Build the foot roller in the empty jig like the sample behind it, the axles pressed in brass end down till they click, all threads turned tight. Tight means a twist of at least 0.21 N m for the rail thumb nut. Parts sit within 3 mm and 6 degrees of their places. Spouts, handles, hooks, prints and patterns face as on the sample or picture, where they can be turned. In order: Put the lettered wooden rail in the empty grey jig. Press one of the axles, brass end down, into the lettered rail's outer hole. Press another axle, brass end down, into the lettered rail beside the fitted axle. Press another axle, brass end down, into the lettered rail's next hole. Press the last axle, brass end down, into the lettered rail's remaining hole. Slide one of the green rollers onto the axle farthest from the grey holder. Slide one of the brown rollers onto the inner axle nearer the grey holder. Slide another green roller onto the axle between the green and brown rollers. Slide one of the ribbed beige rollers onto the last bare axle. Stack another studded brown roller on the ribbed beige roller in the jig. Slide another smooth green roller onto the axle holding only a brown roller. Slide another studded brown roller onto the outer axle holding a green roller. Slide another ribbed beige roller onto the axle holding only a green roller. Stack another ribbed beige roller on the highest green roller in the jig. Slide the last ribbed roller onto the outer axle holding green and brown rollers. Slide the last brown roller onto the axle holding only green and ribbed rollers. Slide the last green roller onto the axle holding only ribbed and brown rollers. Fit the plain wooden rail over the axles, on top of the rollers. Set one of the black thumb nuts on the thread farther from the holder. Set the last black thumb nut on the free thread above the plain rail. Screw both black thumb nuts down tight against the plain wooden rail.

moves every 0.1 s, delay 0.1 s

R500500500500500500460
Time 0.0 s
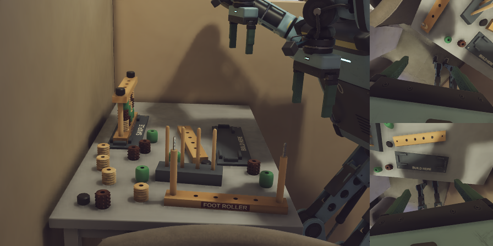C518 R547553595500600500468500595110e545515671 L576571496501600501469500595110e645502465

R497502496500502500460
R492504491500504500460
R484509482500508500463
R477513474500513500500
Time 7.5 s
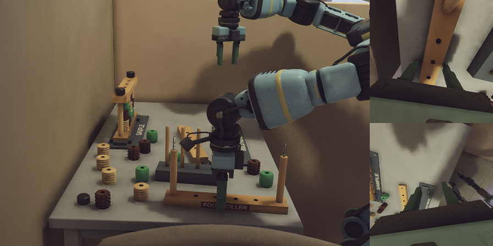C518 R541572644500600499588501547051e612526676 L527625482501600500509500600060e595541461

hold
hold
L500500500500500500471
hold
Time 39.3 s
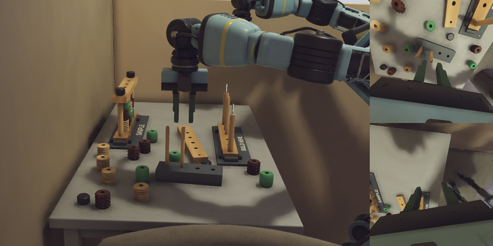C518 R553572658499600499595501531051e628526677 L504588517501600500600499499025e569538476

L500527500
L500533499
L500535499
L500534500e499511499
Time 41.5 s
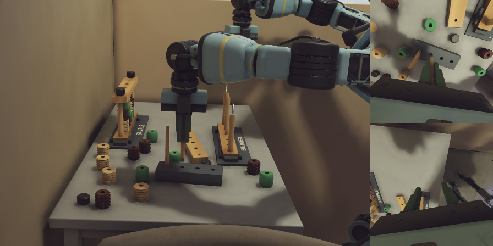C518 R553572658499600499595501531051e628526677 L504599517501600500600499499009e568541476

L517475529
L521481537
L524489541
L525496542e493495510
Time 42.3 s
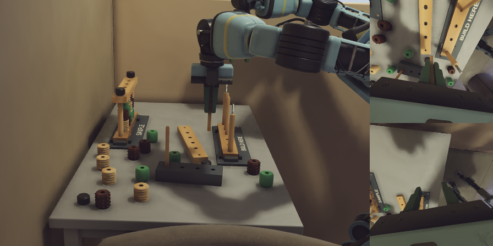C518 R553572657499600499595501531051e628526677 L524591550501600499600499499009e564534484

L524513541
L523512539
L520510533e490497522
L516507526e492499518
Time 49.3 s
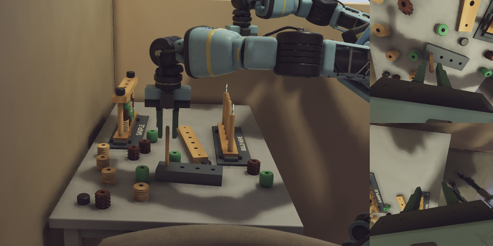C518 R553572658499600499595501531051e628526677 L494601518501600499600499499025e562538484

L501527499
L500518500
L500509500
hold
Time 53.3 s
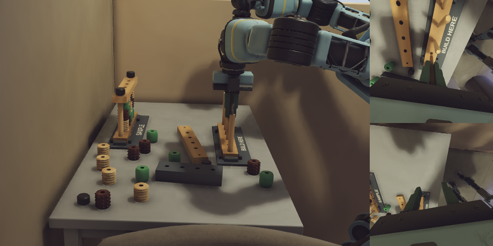C518 R553572657499600499595501531051e628526677 L538598563501600500600499499009e560532490

hold
hold
L499508500
L500516500
L500518500
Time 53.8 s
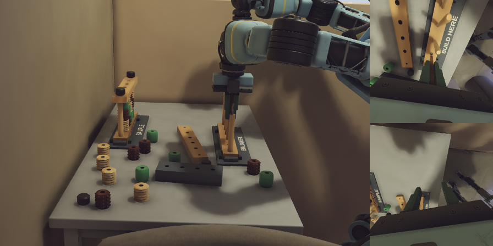C518 R553572658499600499595501531051e628526677 L538600563501600500600499499009e560532490

L500516500
L500514500e498508500
L500511500
L500509500
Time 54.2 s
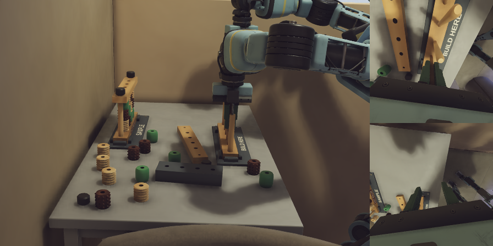C518 R553572658499600499595501531051e628526677 L538607562501600499600499499009e559535491

L500508500
L500508500
L500509500
hold
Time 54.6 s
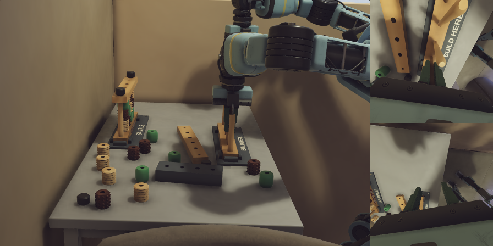C518 R554572657499600499595501531051e628526677 L538609562500600500600500499009e559536491

L500510500500500500500
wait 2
L500504500
L500499500
L500498500
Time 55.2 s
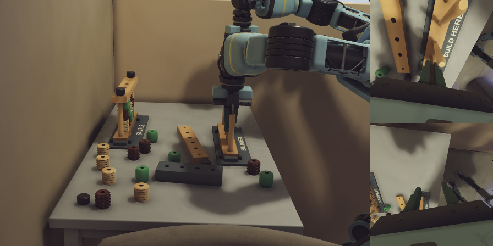C518 R553573658499600499595501531051e628526677 L538609562501600500600499499009e559536491

hold
L500498500
hold
hold
hold
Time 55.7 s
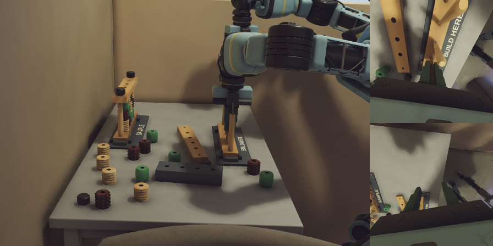C518 R553572658499600499595501531051e628526677 L538608562501600499600499499009e559536491

L500500500500500500513
hold
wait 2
L500499500
L500491500
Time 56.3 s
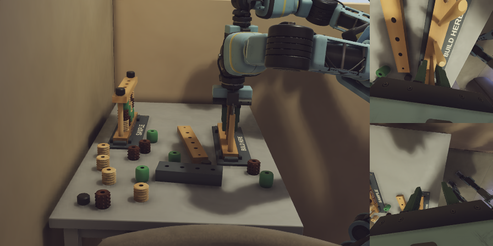C518 R553572658499600499595501531051e628526677 L538608562501600499600499499022e559535491

L500481500
L500467501
L500457500
L500456500e504489498
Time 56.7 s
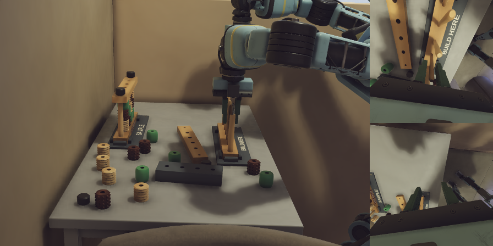C518 R553572657499600499595501531051e628526677 L538600562500600500600500499022e560533490

L498462499
L492472495
L484483490500500500528
L473496484
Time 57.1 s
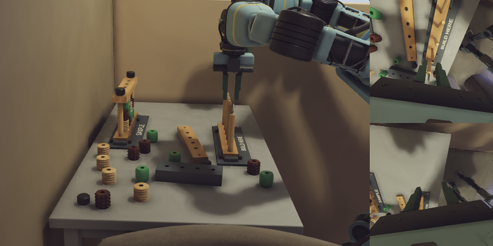C518 R553572658499600499595501531051e628526677 L537583562500600499600500499022e562528489

L464507479
L461518476
L462527476
L464532478
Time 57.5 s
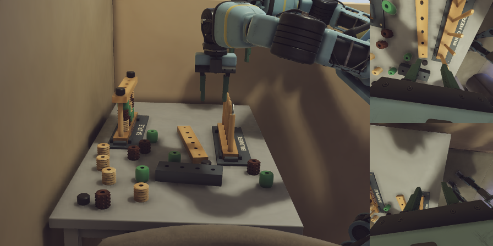C518 R553572657499600499595501531051e628526677 L522585553501600500600499499050e562530488

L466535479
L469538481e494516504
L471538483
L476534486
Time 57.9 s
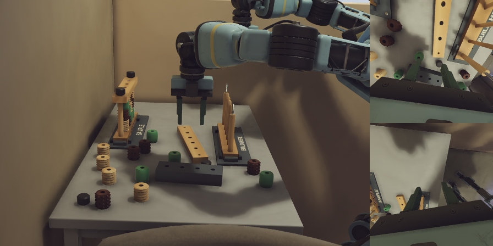C518 R553572658499600499595501531051e628526677 L508600544501600500600499499050e560536489

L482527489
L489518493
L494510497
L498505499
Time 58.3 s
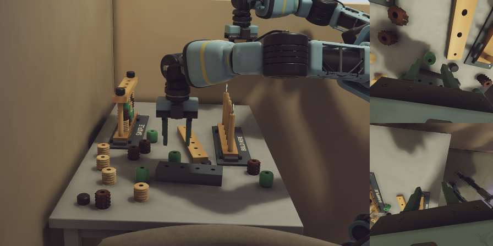C518 R553572658499600499595501531051e628526677 L499613538501600499600499499050e557540492

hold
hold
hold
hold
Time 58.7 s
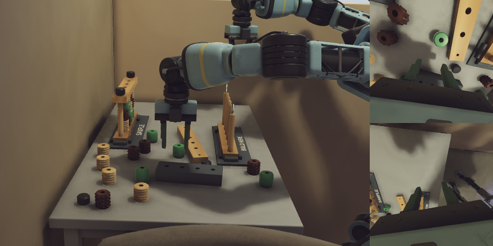C518 R553572658499600499595501531051e628526677 L499614538501600499600499499050e557541492

hold
L501500506
L502500513
L503500521
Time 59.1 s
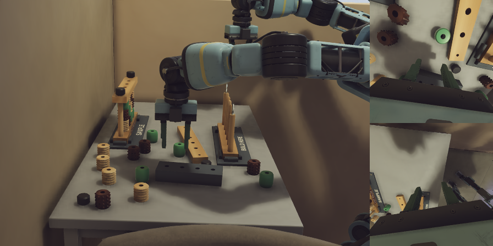C518 R553572657499600499595501531051e628526677 L499614539500600500600500499050e557540493

L504500525
L505500524
L504500519
L502500513
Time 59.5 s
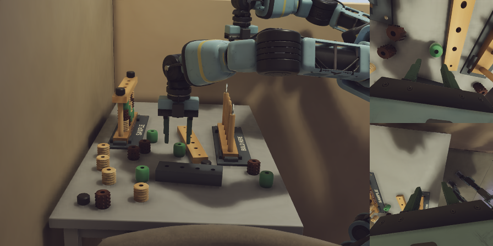C518 R553572658499600499595501531051e628526677 L501614549500600499600500499050e555539498

L501500508
hold
hold
hold
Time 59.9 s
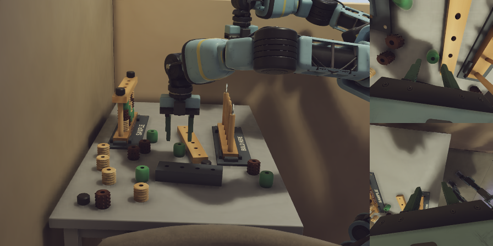C518 R553572658499600499595501531051e628526677 L501614553500600499600500499050e554539501

hold
hold
L501505505
L502510509
L501513506
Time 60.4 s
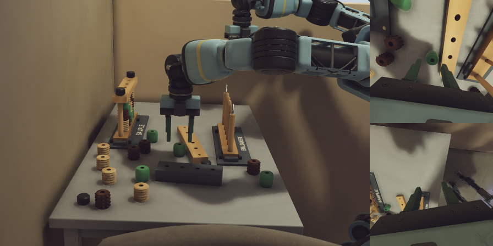C518 R553572657499600499595501531051e628526677 L502615554500600499600500499050e553539502

L500513501
L500509500
hold
hold
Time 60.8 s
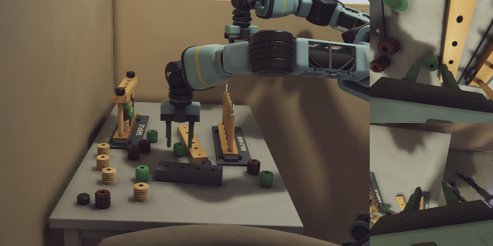C518 R553572657499600499595501531051e628526677 L502620555500600499600500499050e552541503

L501500500500500500472
hold
hold
hold
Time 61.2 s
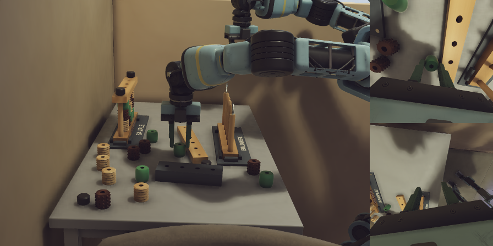C518 R553572658499600499595501531051e628526677 L502620555500600499600500499034e553541503

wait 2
L500492500
L500481500
L501468502
L503460504e504487496
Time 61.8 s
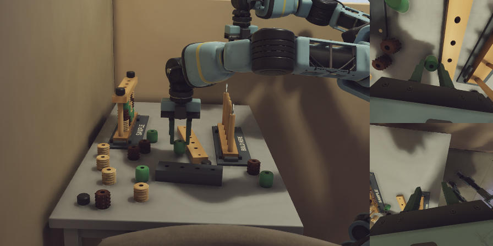C518 R553572658499600499595501531051e628526677 L502616555500600500600500499034e553539503

L509456511e503486499
L515458517
L521461524
L525464528
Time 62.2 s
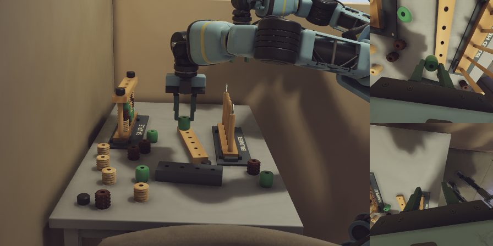C518 R553573657499600499595501531051e628526677 L505598560500600499600500499034e555533502

L527470531
L529476533
L531480536
L532485536e498490519
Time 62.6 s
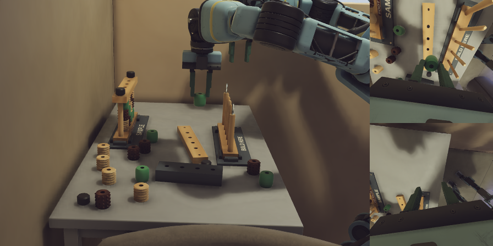C518 R553572657499600499595501531051e628526677 L517584573500600499600500499034e555525507

L532489536
L531493536
L527496531
L521498524
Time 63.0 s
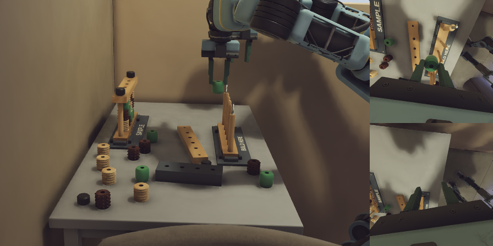C518 R553573657499600499595501531051e628526677 L531579589500600499600500499034e555520517

L514500515
L508500509
L503500504
L501500501
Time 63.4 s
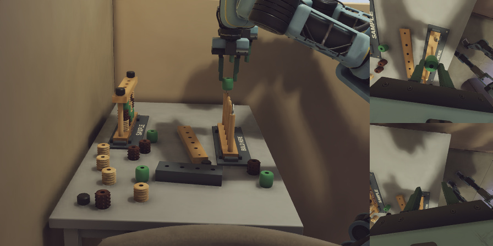C518 R553573658499600499595501531051e628526677 L538578597500600499600500499034e555517522

hold
hold
hold
L500505500
L500510500
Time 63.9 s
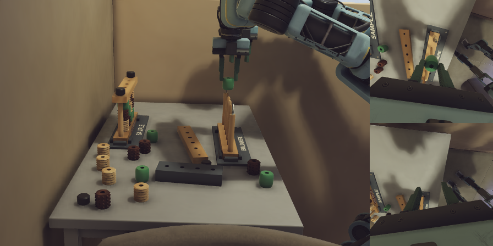C518 R553572658499600499595501531051e628526677 L538578597500600499600500499034e555517522

L500513500
L500514500
L500521500
L500528500e495514500
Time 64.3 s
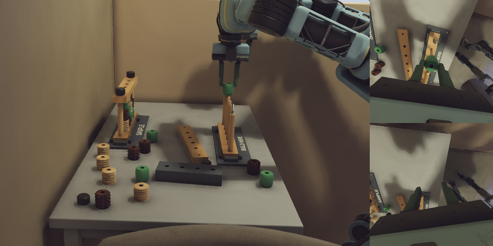C518 R553572658499600499595501531051e628526677 L538584597500600499600500499034e554519523

L500532500
L500533500
L500533500
L500533500
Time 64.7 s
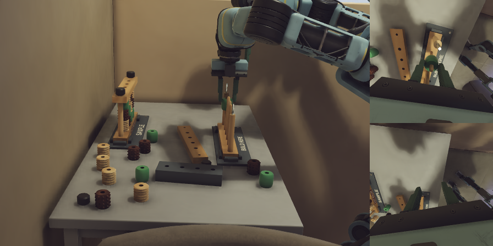C518 R553572658499600499595501531051e628526677 L538597597500600499600500499034e552525524

L500526500
L500517500
L500508500
hold
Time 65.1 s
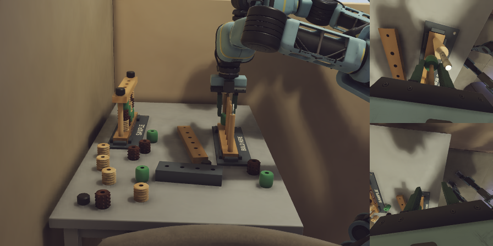C518 R553572658499600499595501531051e628526677 L538609597500600499600500499034e550530525

hold
L500500500500500500513
hold
hold
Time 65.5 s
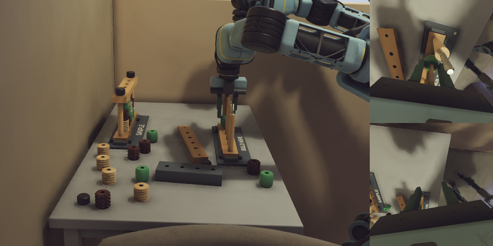C518 R553572658499600499595501531051e628526677 L538609597500600499600500499042e550530525

hold
L500498500
L500490500
L500479500
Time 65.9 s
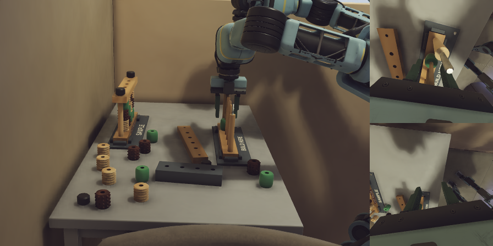C518 R553573658499600499595501531051e628526677 L538608597500600499600500499047e550530525

L500465500e504488494
L500456500
L500455500
L501461498
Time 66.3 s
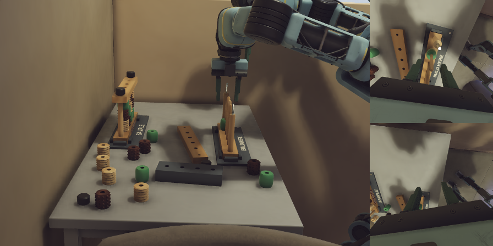C518 R553572657499600499595501531051e628526677 L538592597500600500600500499047e552524523

L503467489
L505471477500500500503
L510478464
L515485455e510503454
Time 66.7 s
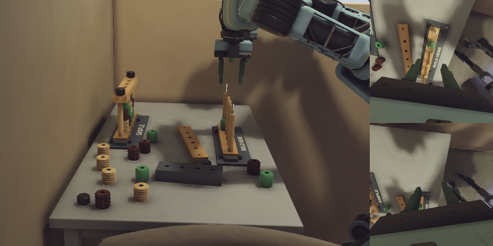C518 R553573658499600498595501531051e628526677 L540578590500600500600500499050e555518517

L517494450
L517503449
L518512450
L517518452
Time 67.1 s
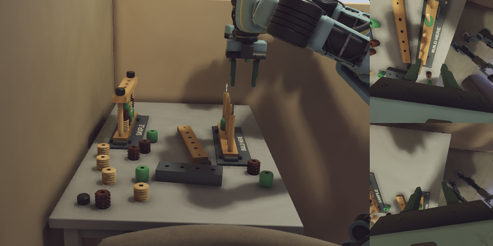C518 R553573658499600499595501531051e628526677 L548577568500600500600500499050e561521495

L515525454
L512530456
L509534459
L506537461
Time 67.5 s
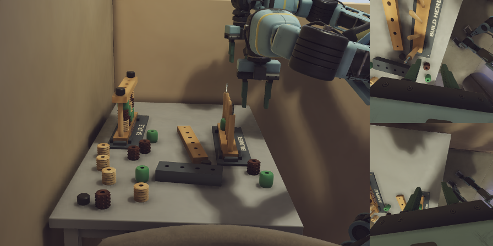C518 R553572658499600499595501531051e628526677 L554588548500600500600500499050e570535475

L502540464
L499541467
L496536473
L494529480
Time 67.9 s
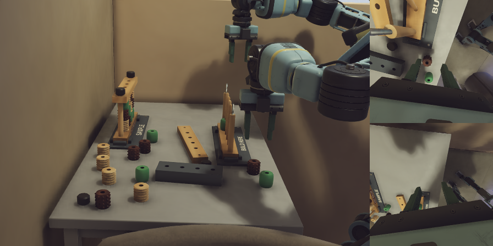C518 R553572657499600499595501531051e628526677 L555606533501600500600499499050e582552463

L494519488
L496511493
L498505497
hold
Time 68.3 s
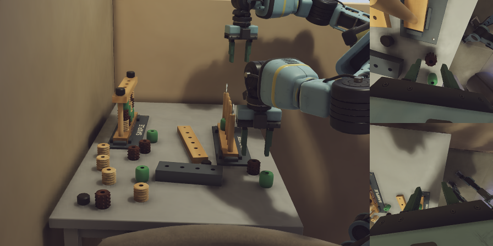C518 R553572658499600499595501531051e628526677 L553613528501600500600499499050e587557459

hold
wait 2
L500506500
L500512500
L499514500
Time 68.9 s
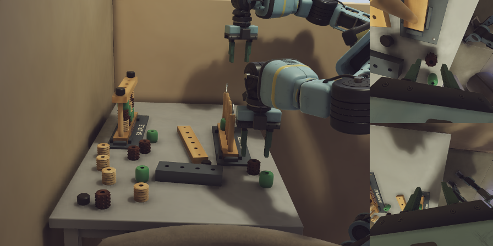C518 R553572658499600499595501531051e628526677 L553614528500600500600500499050e587557459

L500512500
L500507500
hold
hold
